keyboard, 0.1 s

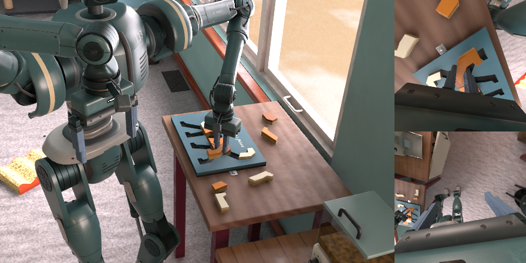R -159 575 797, 0 100 0, -69 0 -72, 110. L 106 998 1367, 1 100 0, -88 1 48, 18. Base. Camera 1070, 2 56 83, 100 -3 0

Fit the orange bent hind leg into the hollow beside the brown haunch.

L> a9 f3 w5 x5
